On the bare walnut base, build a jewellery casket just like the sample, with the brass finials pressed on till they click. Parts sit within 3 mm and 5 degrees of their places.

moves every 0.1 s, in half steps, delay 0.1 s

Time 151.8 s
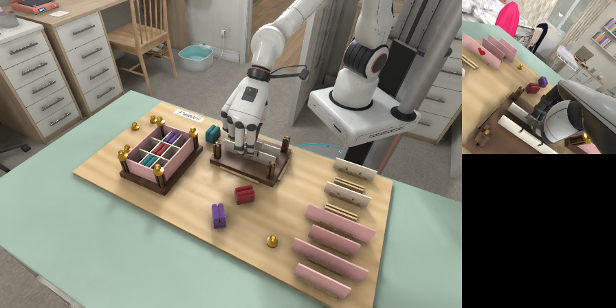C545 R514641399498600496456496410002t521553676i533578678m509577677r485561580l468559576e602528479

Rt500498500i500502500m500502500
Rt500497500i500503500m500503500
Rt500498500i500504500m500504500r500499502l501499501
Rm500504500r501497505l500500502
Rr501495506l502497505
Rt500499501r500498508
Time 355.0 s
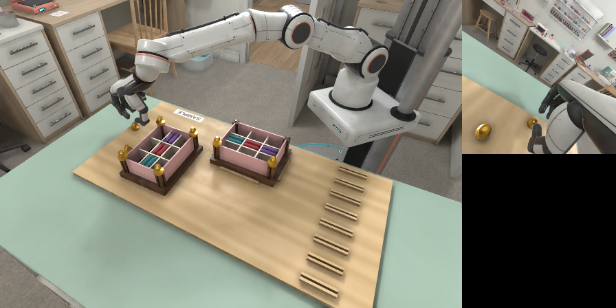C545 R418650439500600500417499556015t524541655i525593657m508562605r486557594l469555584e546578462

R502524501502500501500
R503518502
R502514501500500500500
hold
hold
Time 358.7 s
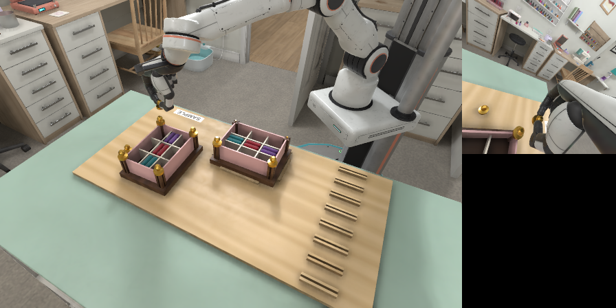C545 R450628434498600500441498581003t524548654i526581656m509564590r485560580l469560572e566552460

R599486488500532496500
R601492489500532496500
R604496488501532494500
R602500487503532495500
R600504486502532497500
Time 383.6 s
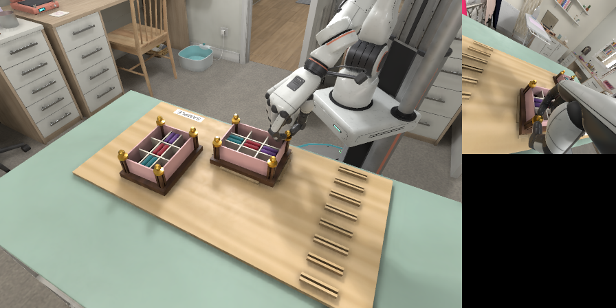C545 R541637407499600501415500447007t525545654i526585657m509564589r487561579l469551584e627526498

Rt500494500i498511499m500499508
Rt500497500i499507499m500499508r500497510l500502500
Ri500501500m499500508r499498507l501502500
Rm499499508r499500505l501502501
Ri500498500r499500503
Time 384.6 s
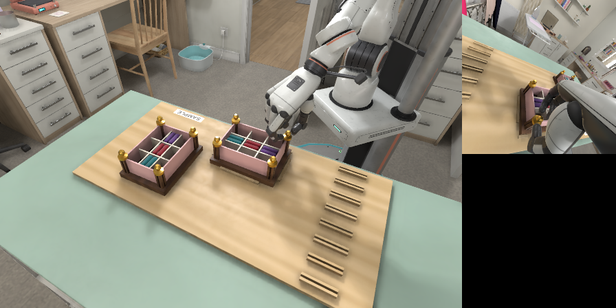C545 R541637407499600501415500447017t525540654i524594656m509562605r486557593l470555585e628526498

R499448502t494485514i497516516
R497432505t498487519i498513518
R493422512
R484412521t502497507
R470418536t501498502i500500501
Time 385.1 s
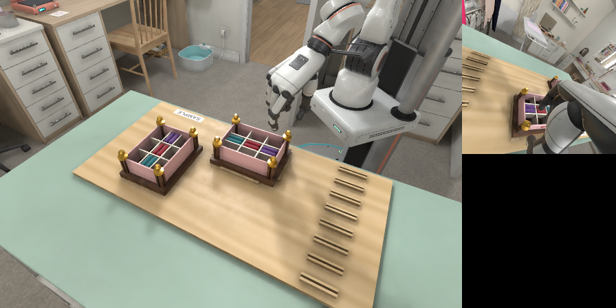C545 R540618409499600500415499447043t522522675i521612676m509562605r486557593l470555585e633527504

R455436555
R447458564t500501500
R449476565t500499500
R453486558
R460494549
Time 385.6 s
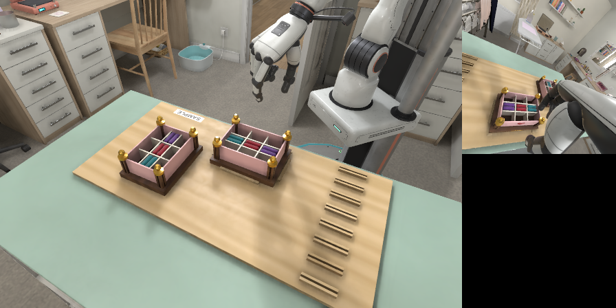C545 R527607424499600500415499447044t522521675i521612676m509562605r486557593l470555585e638527502

R468496539502502501500
R475498532
R485500522
R494500510
hold
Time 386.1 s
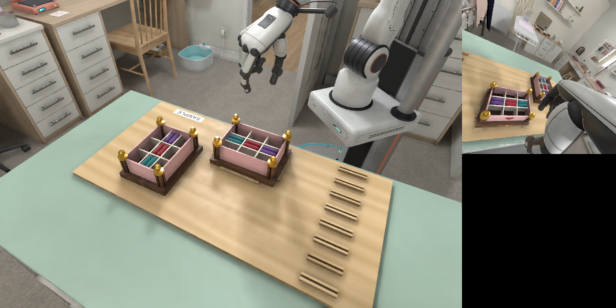C545 R522607431499600500415500447045t522521675i521612676m509562605r486557593l470555585e638527500

hold
hold
hold
hold
hold
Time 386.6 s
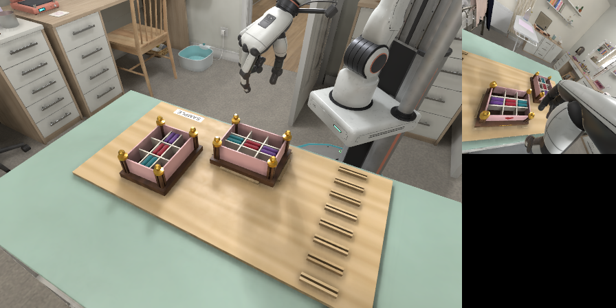C545 R522607431499600501415500447045t522521675i521612676m509562605r486557593l470555585e638527500

hold
hold
hold
hold
hold
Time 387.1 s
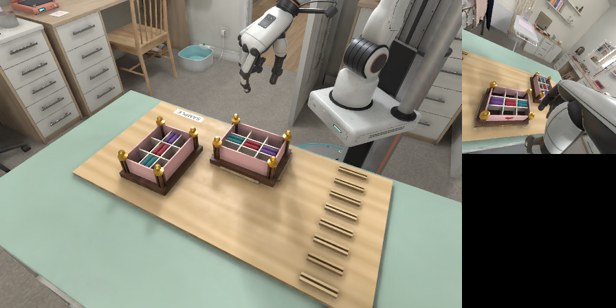C545 R522607431499600501415500447045t522521675i521612676m509562605r486557593l470555585e638527500

done
